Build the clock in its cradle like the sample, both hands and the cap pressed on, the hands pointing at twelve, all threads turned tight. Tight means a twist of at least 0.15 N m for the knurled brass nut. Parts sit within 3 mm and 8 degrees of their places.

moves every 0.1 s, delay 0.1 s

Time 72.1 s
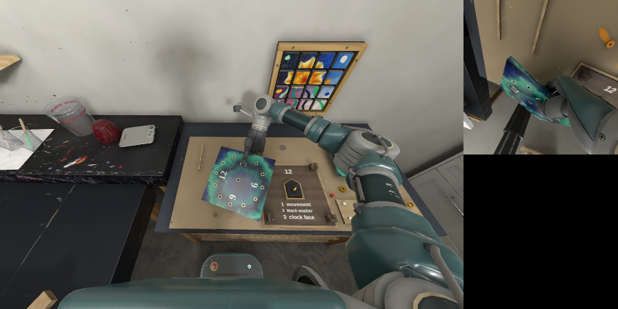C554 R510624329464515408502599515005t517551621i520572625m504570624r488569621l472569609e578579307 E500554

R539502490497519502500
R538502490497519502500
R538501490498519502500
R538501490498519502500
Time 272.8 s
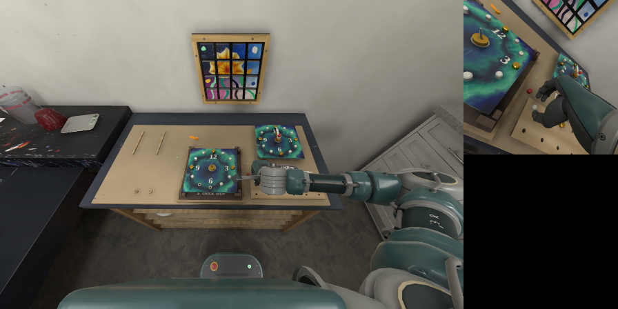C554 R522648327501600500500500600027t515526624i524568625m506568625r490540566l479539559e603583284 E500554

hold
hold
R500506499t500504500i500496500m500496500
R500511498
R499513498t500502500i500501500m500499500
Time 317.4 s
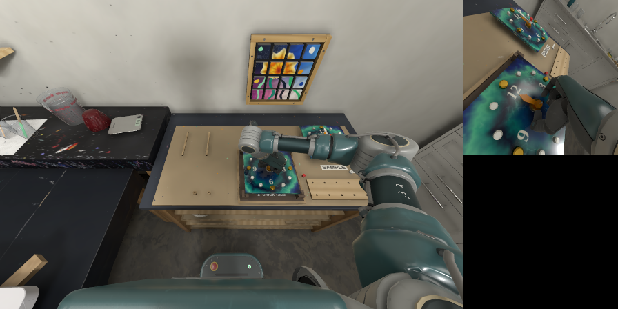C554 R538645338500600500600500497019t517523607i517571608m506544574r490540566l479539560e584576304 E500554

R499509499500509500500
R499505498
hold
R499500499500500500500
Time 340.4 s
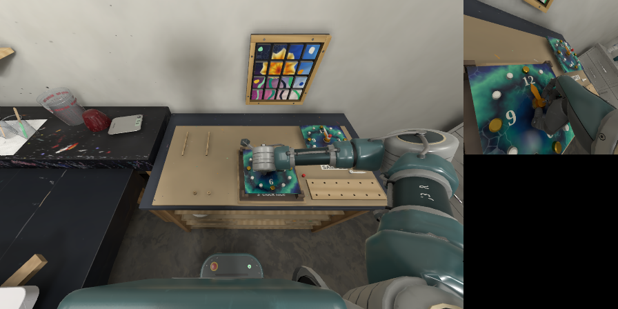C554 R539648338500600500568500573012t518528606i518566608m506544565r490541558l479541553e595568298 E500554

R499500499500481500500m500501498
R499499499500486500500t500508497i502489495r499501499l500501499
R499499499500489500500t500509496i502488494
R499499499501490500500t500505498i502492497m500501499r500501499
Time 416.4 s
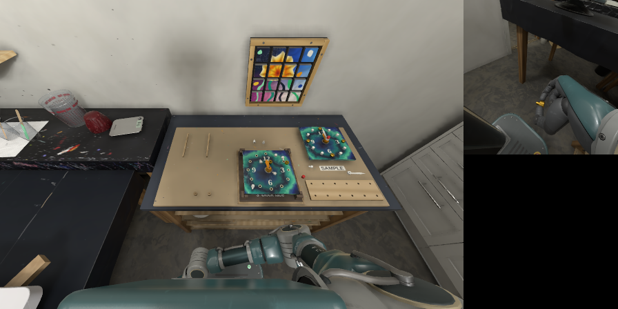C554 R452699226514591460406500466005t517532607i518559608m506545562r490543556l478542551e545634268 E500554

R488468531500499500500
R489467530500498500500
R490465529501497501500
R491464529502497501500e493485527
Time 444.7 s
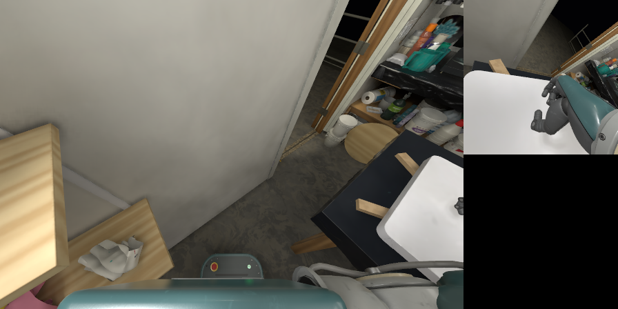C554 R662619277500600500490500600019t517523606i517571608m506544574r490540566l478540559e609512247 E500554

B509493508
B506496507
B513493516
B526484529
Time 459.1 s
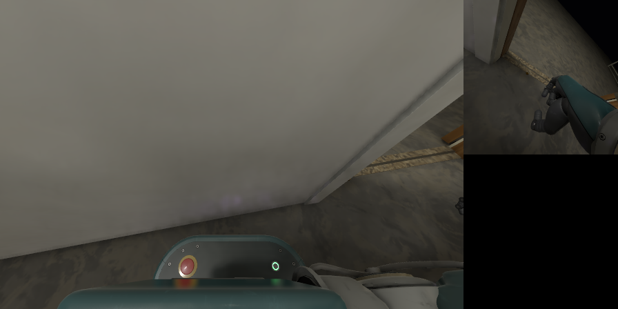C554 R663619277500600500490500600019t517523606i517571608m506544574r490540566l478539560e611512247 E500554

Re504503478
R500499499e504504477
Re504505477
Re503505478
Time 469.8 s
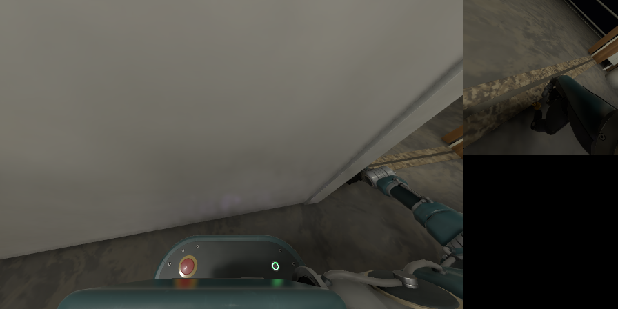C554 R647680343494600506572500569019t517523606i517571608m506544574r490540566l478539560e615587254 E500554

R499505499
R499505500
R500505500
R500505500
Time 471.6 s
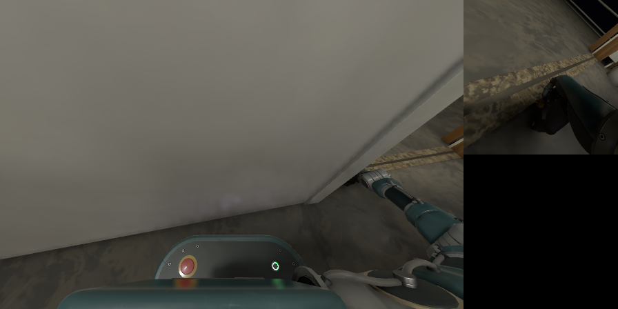C554 R647684343494600506573500569018t517524606i517570608m506544574r490540566l478539560e614590255 E500554

Ri500495500
Ri500495500
R499500500t500501500i500495500
Rt500502500i500495500
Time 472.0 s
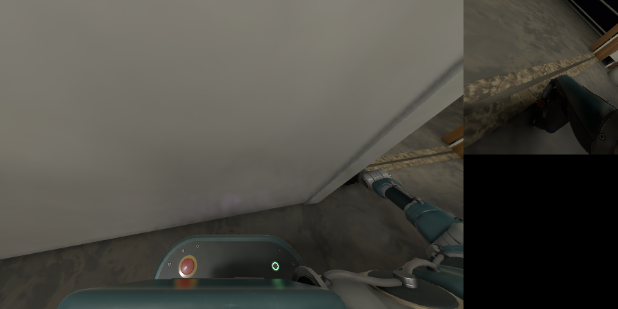C554 R646684343494600506573500569010t517529607i518563607m506544574r490540566l478539560e613590255 E500554

R499501500t500503500i500495501
Rt500504500i500496501
R499501499t500500499i500500499
Rt501502498i501498498m500500499r500500499l501500499
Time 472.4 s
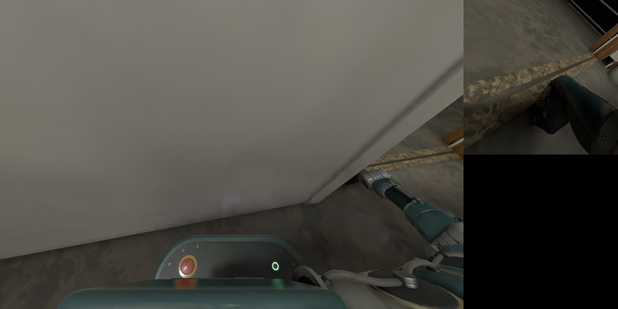C554 R647684343494600506573500569006t517531607i518560608m506544574r490540566l478539560e613590256 E500554

Rt501504497i501495497m500500497r500500497l501501497
Rt501505498
Rt500505498i501494498m500500497r500500497l501500497
Rm500500497r500500497l500500498
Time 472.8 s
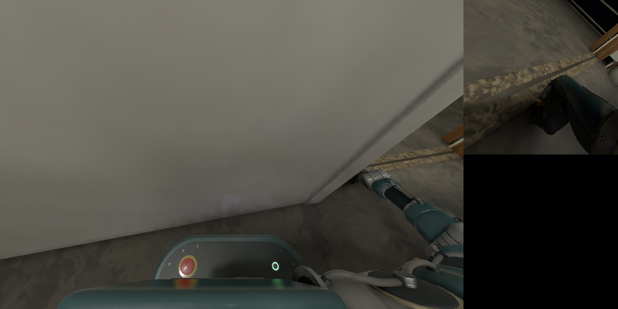C554 R646684343494600506573500569005t518532606i518560607m506544571r490540563l479540557e613590255 E500554

Rm500500497r500500497l500500498
Rm500500497r500500497l500500498
hold
Rm500500497r500501497l500501498
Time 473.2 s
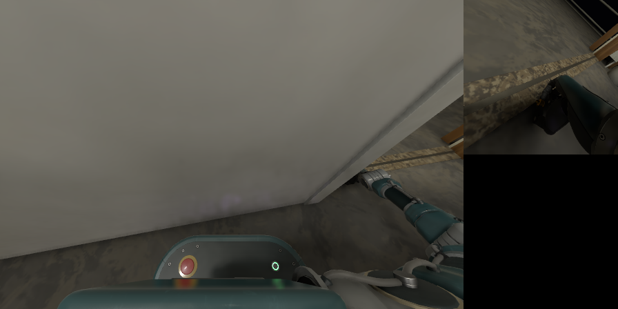C554 R646684343494600506573500569004t518533606i519560607m506544567r490540560l479539554e613590255 E500554

R499499500
R499497500m500500497l500501498
R499495500m500501498r499501499
R500493500
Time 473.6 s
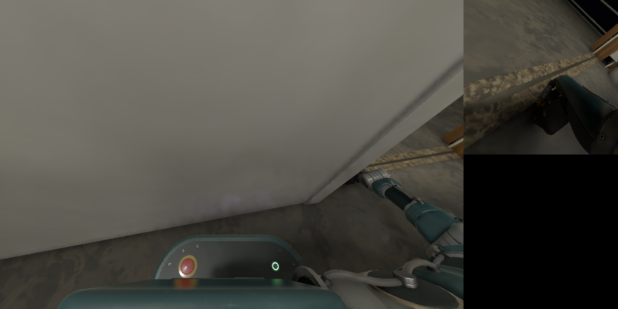C554 R646684343494600506573501569004t518533606i519560607m506544564r490541557l478541552e613590255 E500554

R501491499
R500490499i501493497r500501499l500501499
R500489500
R500489500
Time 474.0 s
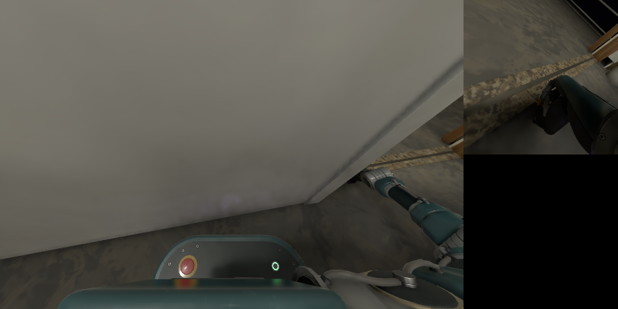C554 R646680343494600506573500569005t518533606i518560608m506545563r490542556l478542551e615588254 E500554

hold
hold
hold
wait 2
R500498500
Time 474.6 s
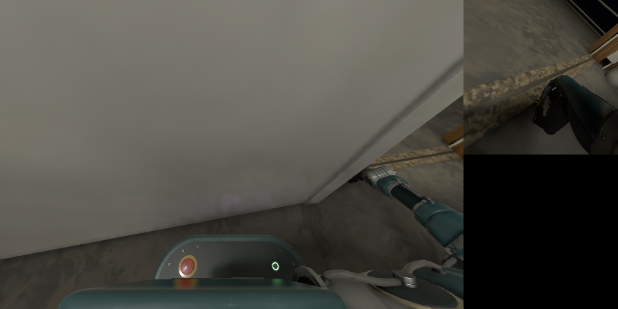C554 R646679343494600506573501569005t518533606i518560608m506545563r490542556l478542551e615587253 E500554

hold
R501498501
hold
R500499500
hold
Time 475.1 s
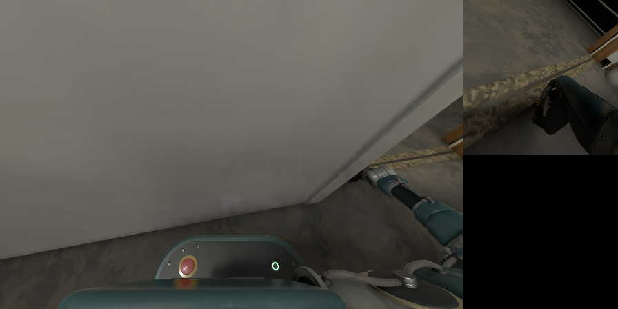C554 R647679343494600506573501569005t518533606i518560608m506545563r490542556l478542551e615587254 E500554

hold
R505492493500501499500
R512485486499502499500
R517480481499503499500
R519481479499503499500
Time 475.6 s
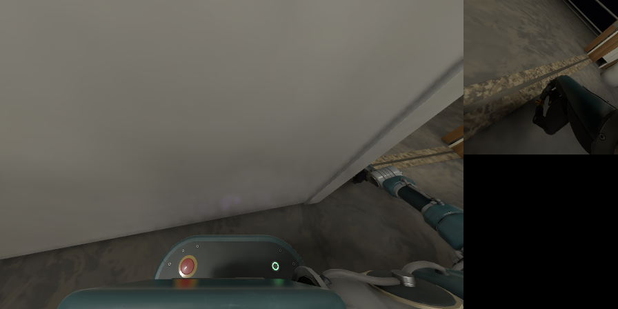C554 R650675339495600505574500567005t518533606i518560608m506545563r490542556l478542551e617584252 E500554

R522483478499503499500t499503498i501493496r500501500
R524485478498504499500
R526489478498505499500
R527492478498505499500
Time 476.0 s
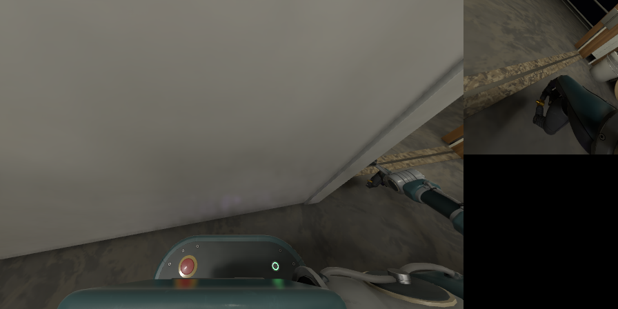C554 R659669331496600504577500563005t518533606i518560608m506545563r490543556l478542551e620575247 E500554

R528494478498505498500
R528495478498505498500
R527496479499505499500
R526496481499504499500
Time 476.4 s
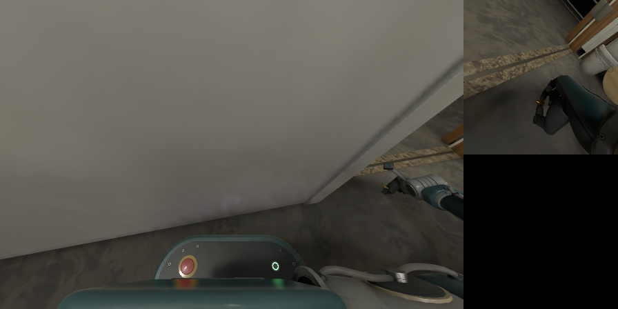C554 R672667320498600501582501557005t518533606i518560608m506545563r490543556l478542550e622571244 E500554

R521497484499503499500
R516498488499503499500
R508498493
hold
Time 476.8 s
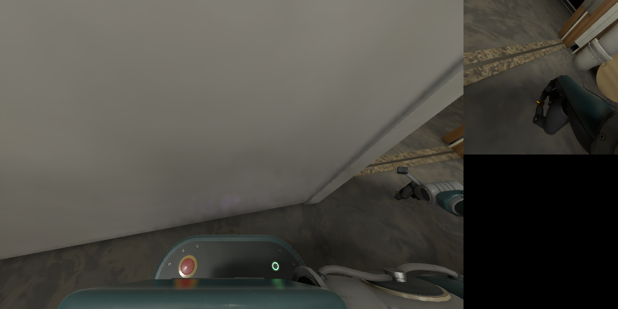C554 R679666316499600500585501553005t518533606i518560608m506545563r490543556l478542550e622570244 E500554

hold
R500499500
hold
hold
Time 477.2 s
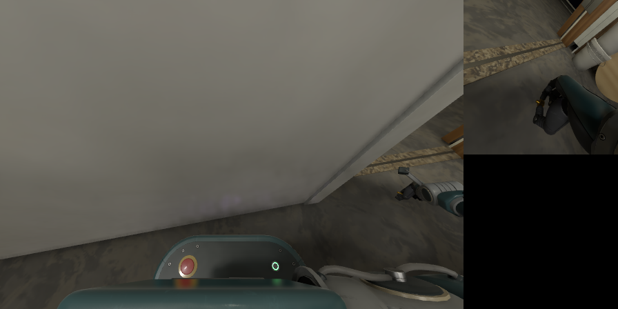C554 R680666315499600500585500553005t518533606i518560608m506545563r490543556l478542550e622570244 E500554

hold
hold
R498500500
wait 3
B500501500
B498509500
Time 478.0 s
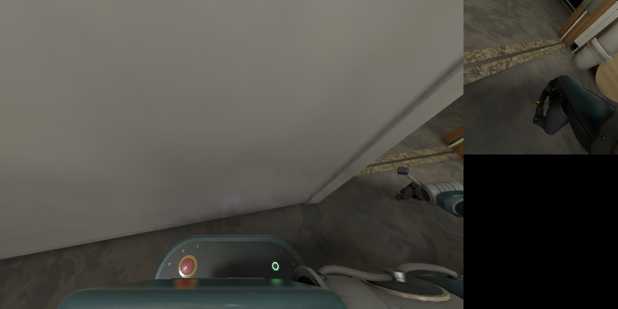C554 R679666315499600500585501553005t518533606i518560608m506545563r490543556l478542550e622570244 E500554

B494524500
B491540499
B489550499
B490549499
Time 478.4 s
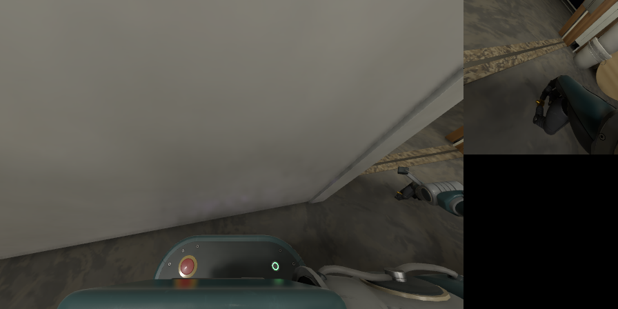C554 R679667315499600500584501553005t518533606i518560608m506545563r490543556l478542550e621570244 E500554

Rt500503499i502492496 B491538500
B495520500
hold
hold
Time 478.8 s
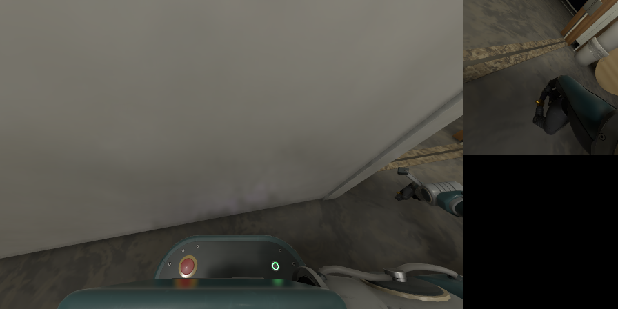C554 R680666315500600500585500553005t518532606i519560608m506545563r490543556l478542550e622571244 E500554

hold
hold
hold
hold
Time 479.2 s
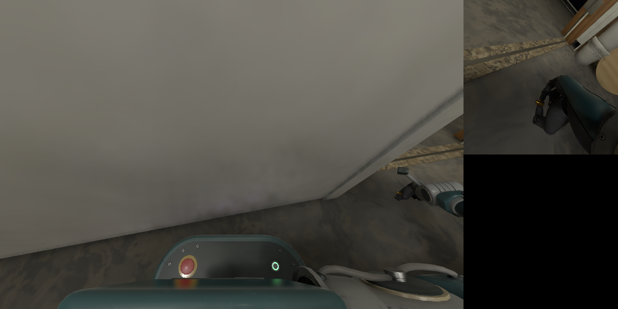C554 R679666315499600500585500553005t518532607i519560608m506545563r490543556l478542550e622570244 E500554

hold
B500500500
R499497500
R499494500e500497501
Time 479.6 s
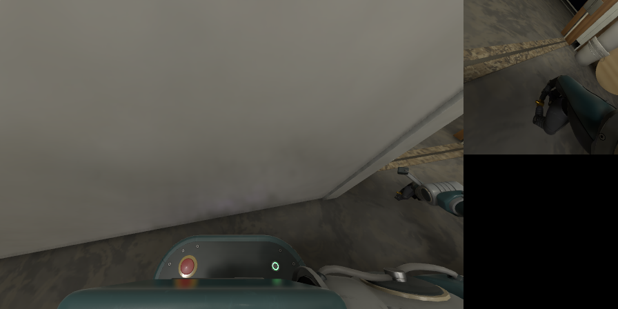C554 R679666315499600500585500553005t518532607i519560608m506545563r490543556l478542550e622570244 E500554

R500490500e499493501
R500486500e499490501
R500483500e499487501
R499481499e499484501
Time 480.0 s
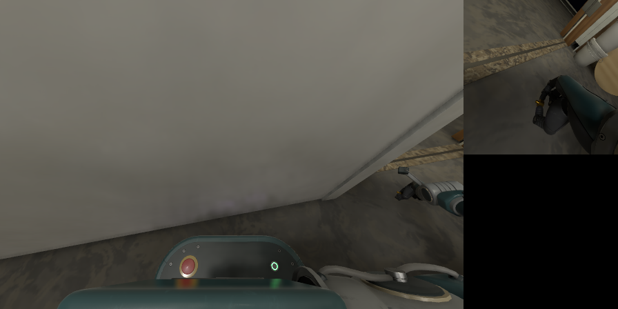C554 R679666315499600500585500553005t518532607i519560608m506545563r490543556l478542550e622569244 E500554

R499478499e499481501
R499475500e499478500
R499472500e500476500
R499469500e501473499
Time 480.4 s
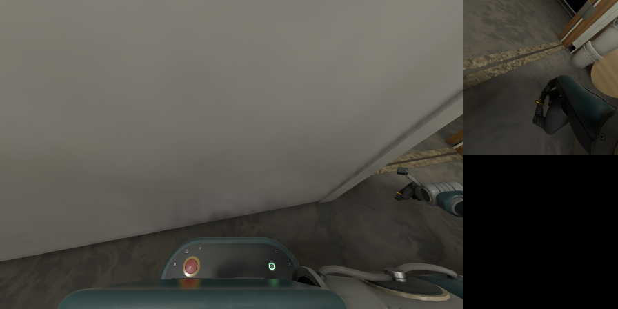C554 R679667315499600500585500553005t518532607i519560608m506545563r490543556l478542550e622571244 E500554

R500473499e500477499
R500475500e500480500
R499479499e499482501
R499477500e500480501
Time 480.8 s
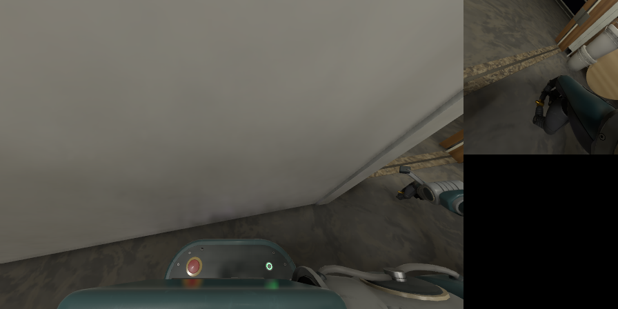C554 R679665315499600500585500553005t518532607i519560608m506545563r490543556l478542550e622569243 E500554

R499480499e499483501
R499478500e499482501
R499477499e499480501
R500475500e499478501
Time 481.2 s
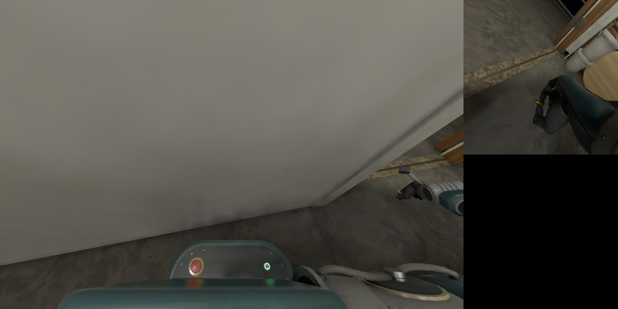C554 R679665315499600500585501553005t518532607i519560608m506545563r490543556l478542550e622569243 E500554

R499475500e500479501
R499476500e500480500
R499479499e500483500
R499482499e499485501
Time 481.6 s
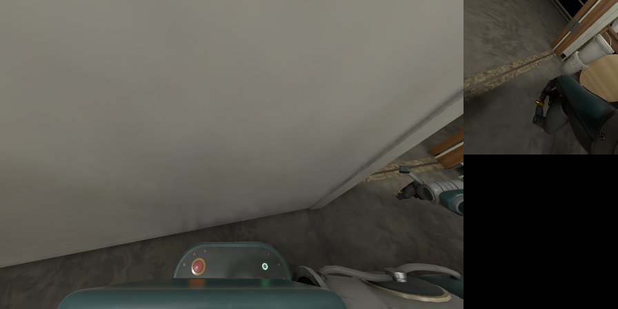C554 R679664316499600500585500553005t518532607i519560608m506545563r490543556l478542550e622569243 E500554

R499479500e499483501
R499477500e499481501
R499475499e500479500
R499478499e500481501
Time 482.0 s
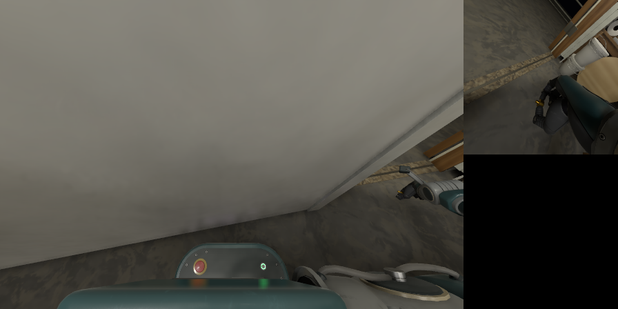C554 R679665315499600500585500553005t518532607i519560608m506545563r490543556l478542550e622568243 E500554

R499479499e500482501
R499481500e499485501
R499480500e499484501
R499479499e499483501
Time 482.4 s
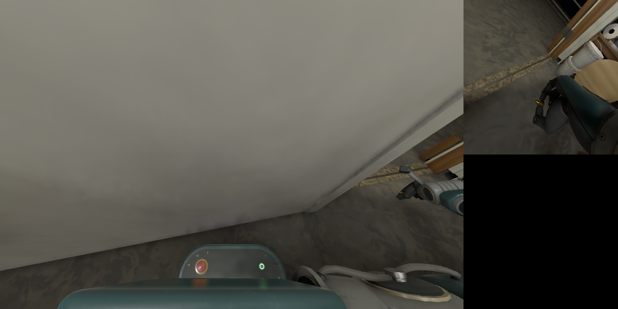C554 R679665316499600500585500553005t518532607i519560608m506545563r490543556l478542550e622568244 E500554

R499476499e500480501
R499477499e499481501
R499475500e500480501
R499477499e500481501
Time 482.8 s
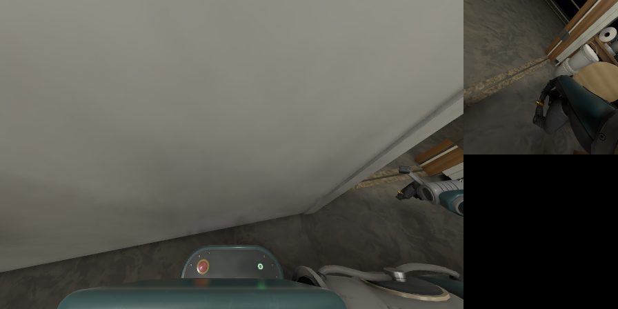C554 R679665315499600500585500553005t518532607i519560608m506545563r490543556l478542550e622568243 E500554

R499478499e500482501
R498479499e499483501
R499478500e499482501
R499478500e499482502
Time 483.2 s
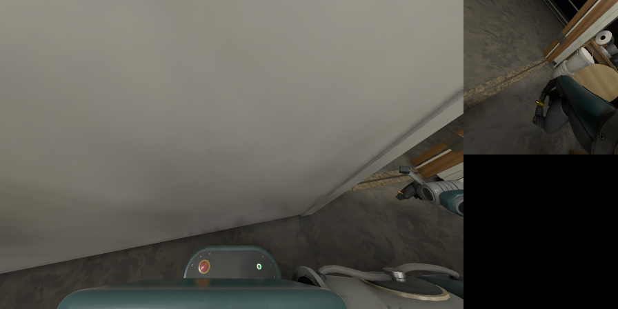C554 R679665315499600500585500553005t518532607i519560608m506545563r490543556l478542550e622568243 E500554

R499476500e499480501
R499474499e500478500
R499477499e500481500
R498482499e499486501
